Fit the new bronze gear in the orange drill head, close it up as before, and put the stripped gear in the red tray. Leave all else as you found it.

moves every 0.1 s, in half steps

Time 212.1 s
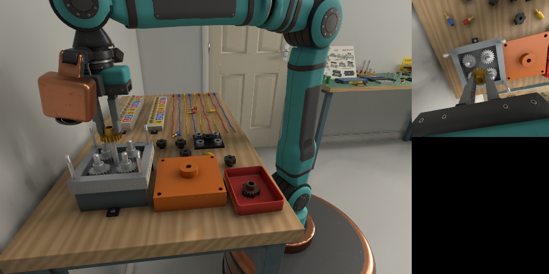C526 R449551354500600500599500512021

R502546501
R502554501
R503556502
R502554504
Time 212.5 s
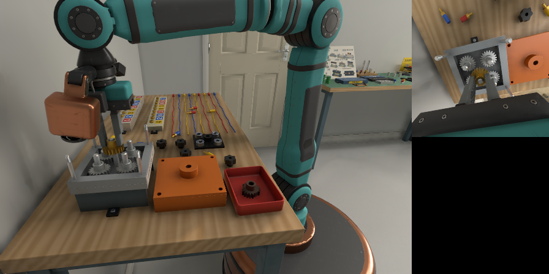C526 R449559354500600500599500512021

R502548504
R501540503
R501530503
R501518503
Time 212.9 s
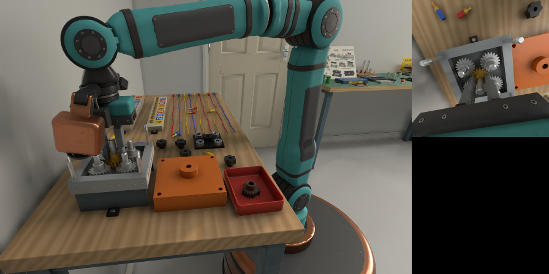C526 R449566354500600500599500512021

hold
hold
hold
hold
R502496501
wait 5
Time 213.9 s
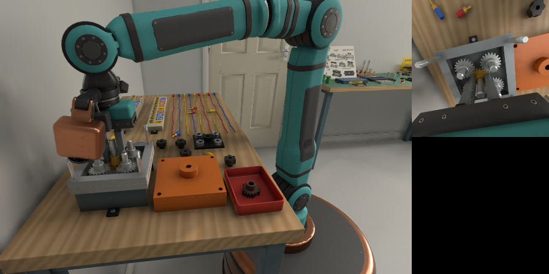C526 R449567354500600500599500512021

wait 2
R502498501500500500540
R502498501500500500540
R502498501500500500539
hold
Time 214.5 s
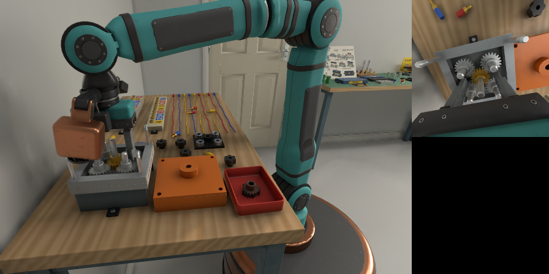C526 R449567354500600501599500512066

hold
hold
R503492502
R502474504499500502500
R502448504
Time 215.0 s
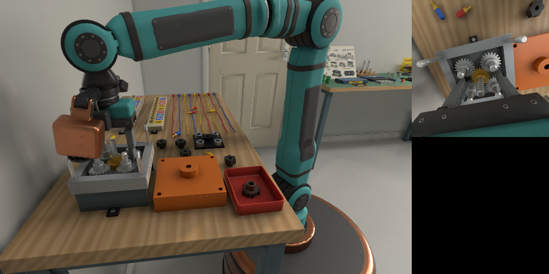C526 R449566354500600500599500512066

R502420504
R506402506
R516406516
R531422535
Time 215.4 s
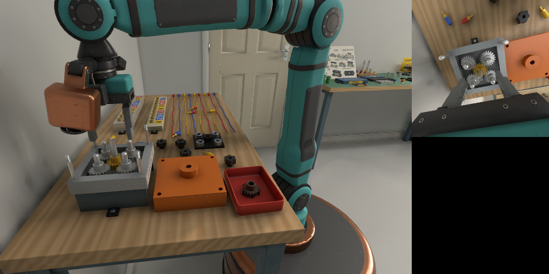C526 R449553355500600500599500512066

R556448562
R577470585
R593490602
R598504609
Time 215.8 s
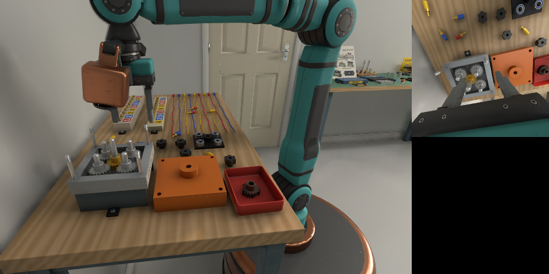C526 R460548367500600500599501512066

R600514610
R600520610
R600522610
R600526610
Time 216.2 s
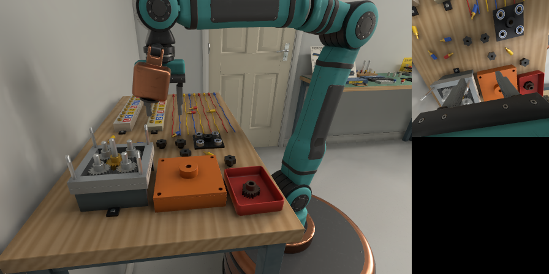C526 R475551384499600500599501512066

R600530610
R599536608
R596544604
R592554599
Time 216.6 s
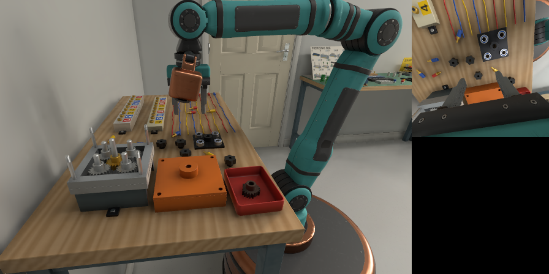C526 R488556398499600500599501512066

R583570591
R571582577
R549580555
R530568532
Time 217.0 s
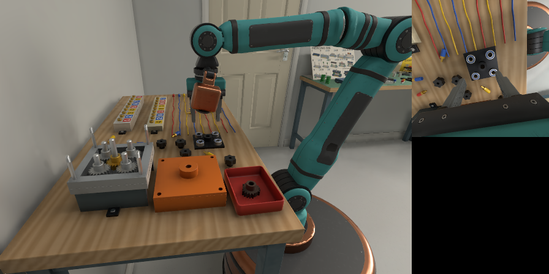C526 R500569411500600500599501512066

R514544515
hold
hold
hold
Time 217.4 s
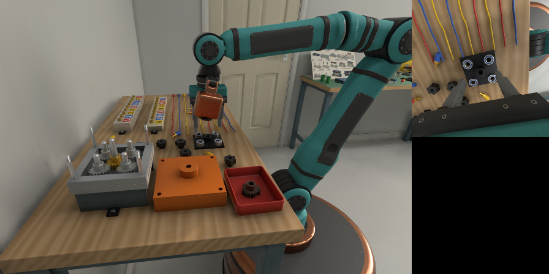C526 R501573413500600500599500512066

hold
hold
hold
R501498498
R499498497
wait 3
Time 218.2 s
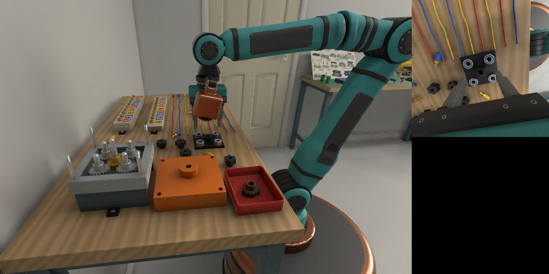C526 R500573412500600500599500512066

R503502499500500500478
R503516499
R502532501
R502548501
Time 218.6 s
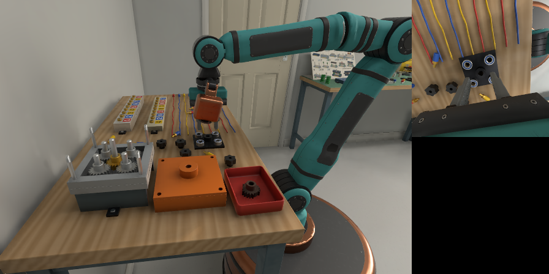C526 R501576412500600500599500512044

R502554501
R502550501
R502542501
R500526500
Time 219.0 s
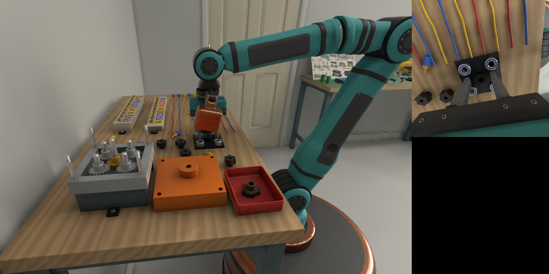C526 R501583412500600500599500512044

hold
hold
hold
hold
R502498501500500500460
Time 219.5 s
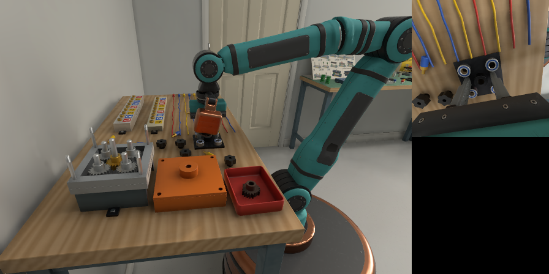C526 R500585412500600500599500512044

R502498501500500500460
R503498499500500500460
hold
R501490498
R501476498
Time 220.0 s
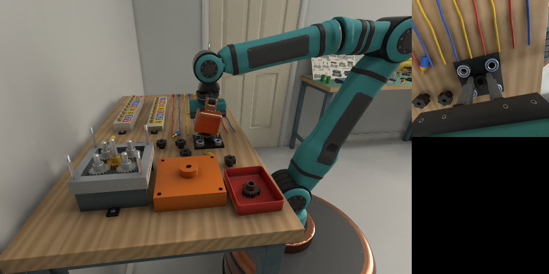C526 R501585412500600500599500512028

R501450498
R501424498
R496398495
R490384489
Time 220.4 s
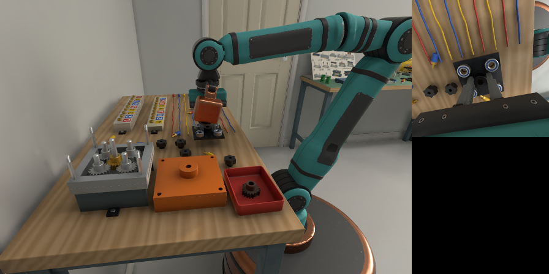C526 R500574412500600500599500512028

R482380480
R474384469
R463392457
R454402445
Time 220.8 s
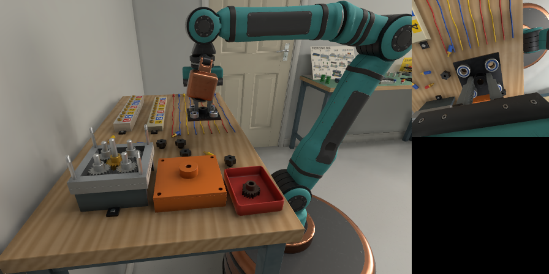C526 R497559408500600500599500512028

R444416434
R436432424
R428448418
R426462414
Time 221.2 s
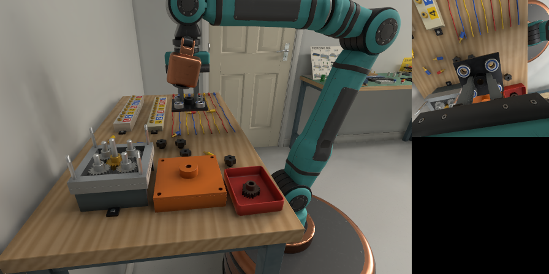C526 R486547396500600500599500512028

R423474410
R424482408
R422490407
R422494407
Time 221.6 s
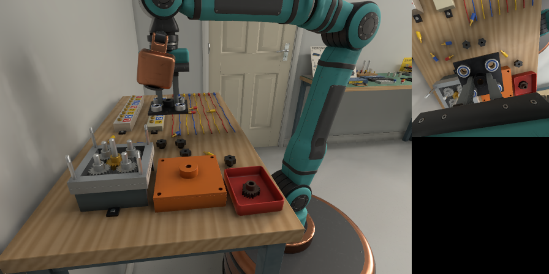C526 R474545382500600500599500512028

R421498409
R421500409
R421500409
R421502409
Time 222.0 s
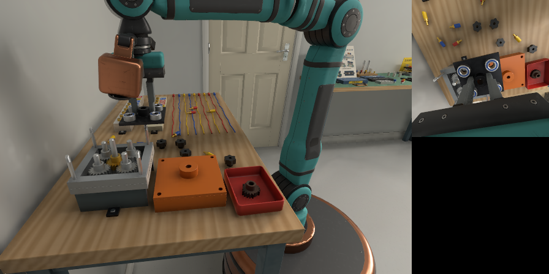C526 R462546369500600500599500512028

R424504413
R431508420
R443510436
R460512453
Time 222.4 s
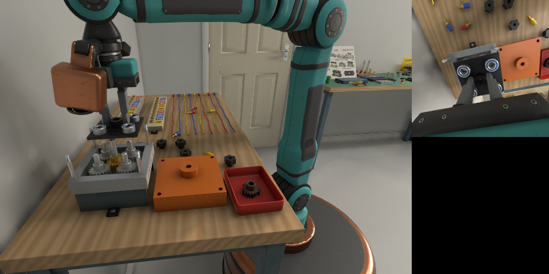C526 R451548356500600500599500512028

R477510472
R489504487
hold
hold
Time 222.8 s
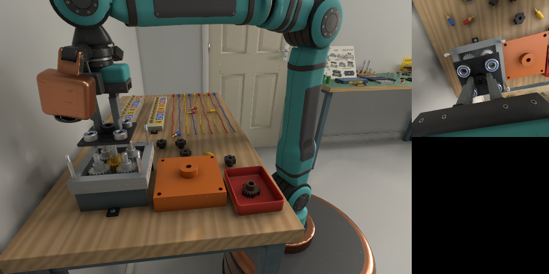C526 R449549354500600500599500512028

R502496501
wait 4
R502492504
R504492505
hold
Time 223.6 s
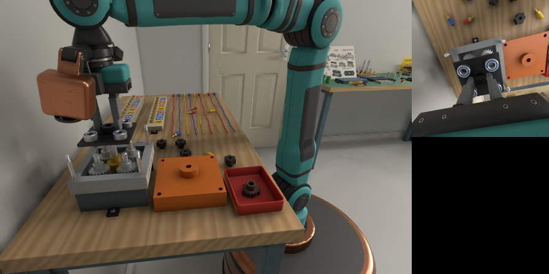C526 R449549354500600500599500512028

hold
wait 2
R502502501
R501510503
R501518503
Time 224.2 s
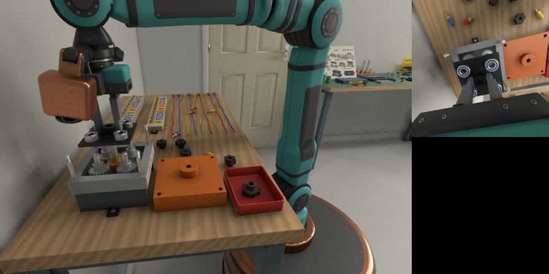C526 R449550354500600500599500512028

R502524504
R503528502
R503532502
R502530501
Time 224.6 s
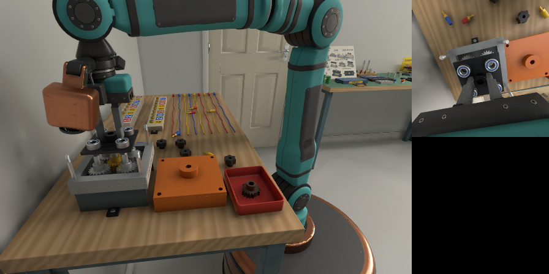C526 R449554354500600500599500512028

R502526501
R502522501
R503520502
R503520502
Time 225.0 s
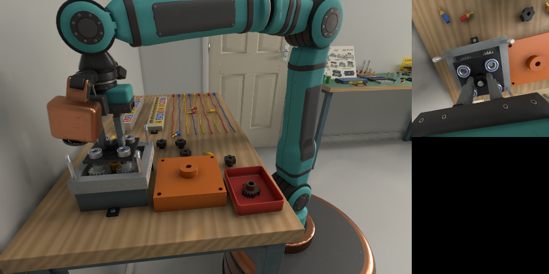C526 R449560354500600500599500512028

R503516502
R503510502
hold
hold
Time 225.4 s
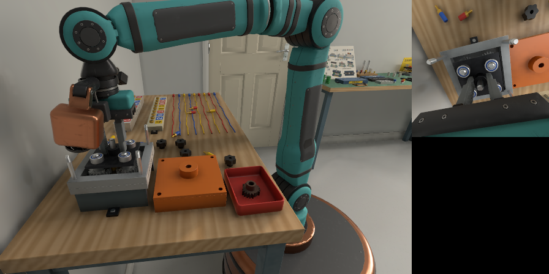C526 R449562354500600500599500512028

R502498501
hold
hold
R502494501
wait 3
R503498502500500500534
hold
hold
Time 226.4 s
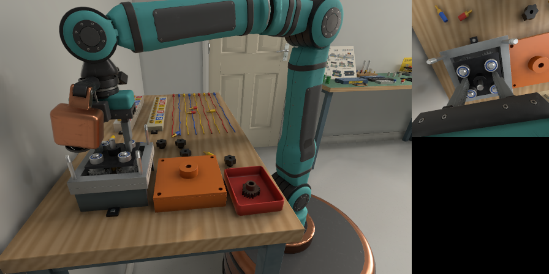C526 R449562354500600500599500512053

hold
hold
hold
R502474501
R502452501
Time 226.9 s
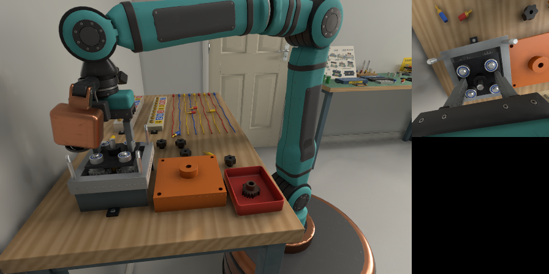C526 R449561354500600500599500512062

R503432502
R512428503
R543442502
R578460502
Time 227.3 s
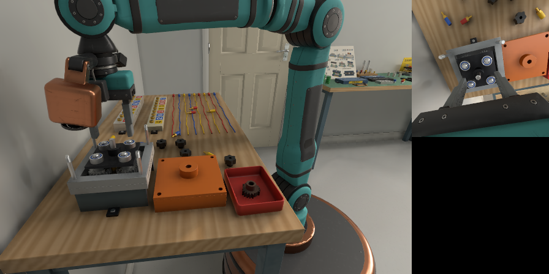C526 R451552354500600500599500512062

R616478501
R640492504
R650508503
R650526503
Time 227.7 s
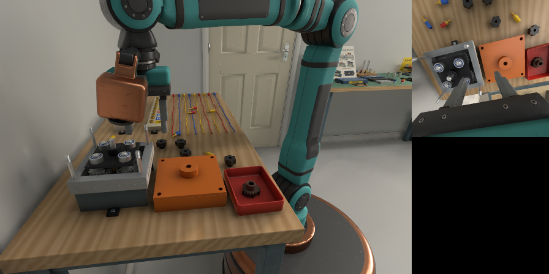C526 R471551354500600500599500512062

R636552502
R615576503
R580582503
R547574503
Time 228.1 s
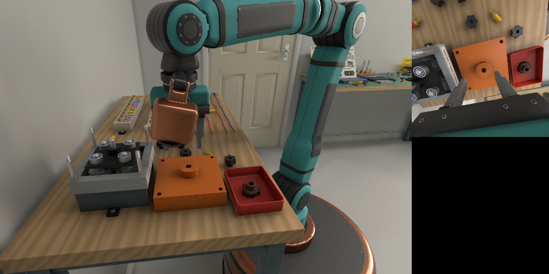C526 R488562354500600501599500512062

R522548502
R509526501
hold
hold
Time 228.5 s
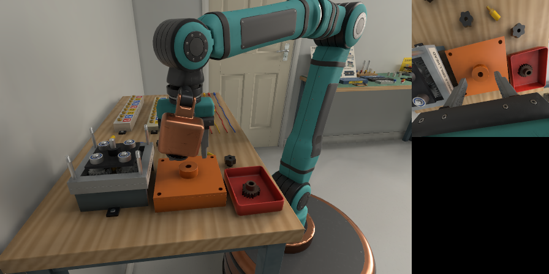C526 R489566354500600500599500512062

hold
hold
R503514499
R503528499
R502542501
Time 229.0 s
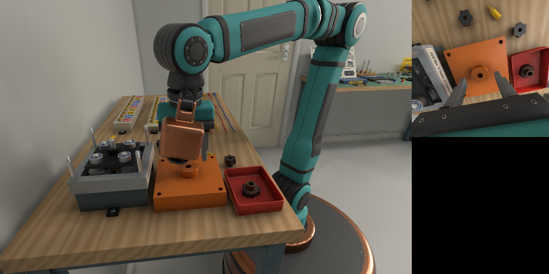C526 R489569354500600500599500512062

R502544501
R502540501
R502534501
R502522501
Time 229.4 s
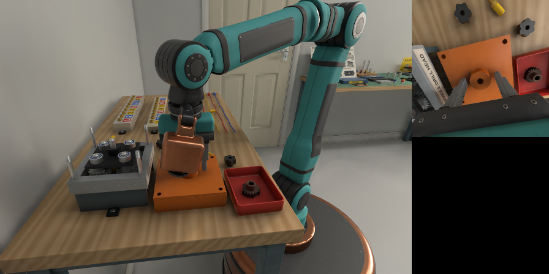C526 R489575354500600500599500512062

R502512501
hold
hold
hold
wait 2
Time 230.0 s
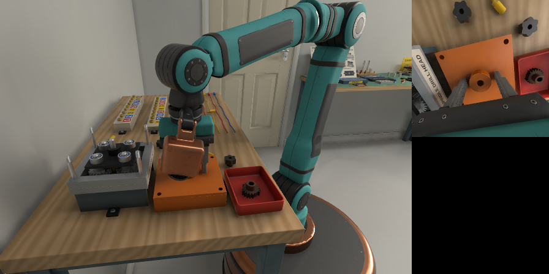C526 R489576354500600500599500512062

R502498501500500500460
R502498501500500500460
R502498501500500500460
R502498501500500500460
R502498501500500500490
R502498501500500500490
R502488501500500500490
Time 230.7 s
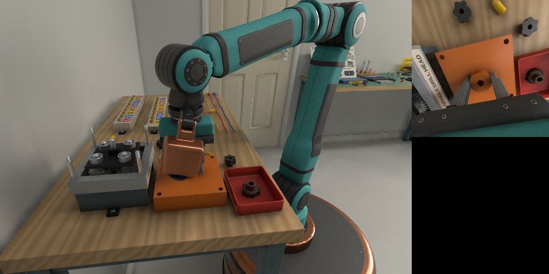C526 R489576354500600500599500512044

R502468501
R502438501
R503402499
R504374500
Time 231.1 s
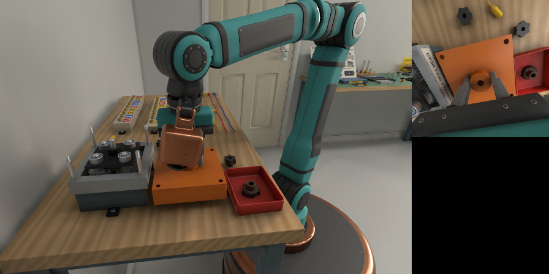C526 R489569354501600501599499512044

R502350501
R502346501
R499346502
R486366501
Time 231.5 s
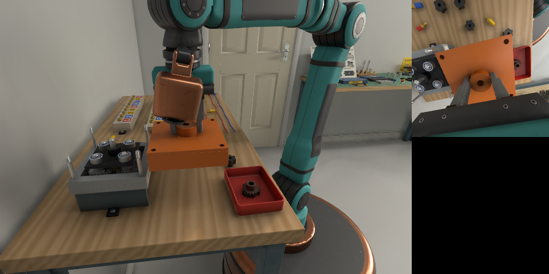C526 R489548354501600501599499512044

R464394502
R432430501
R402464500
R381488501
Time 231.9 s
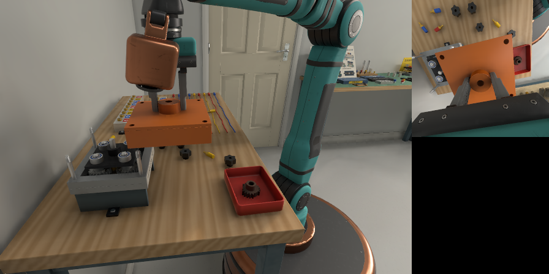C526 R481538354500600500599500512044

R369500501
R367504500
R371504502
R388504501
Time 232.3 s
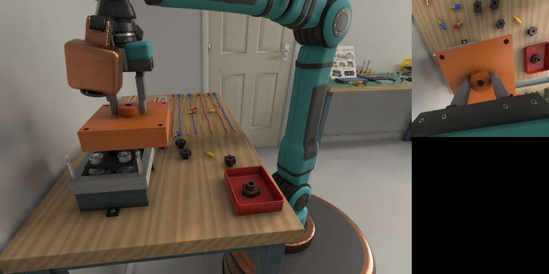C526 R461539354500600500599500512044

R413500502
R443496501499500502500
R470494503
hold
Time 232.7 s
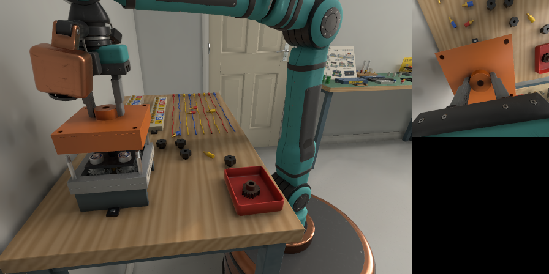C526 R449541354500600500599500512044

hold
R500490500
hold
hold
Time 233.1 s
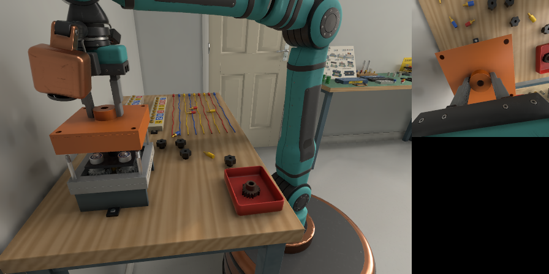C526 R449541354500600500599500512044

R503496502
R502504504
R502510504
R502516504
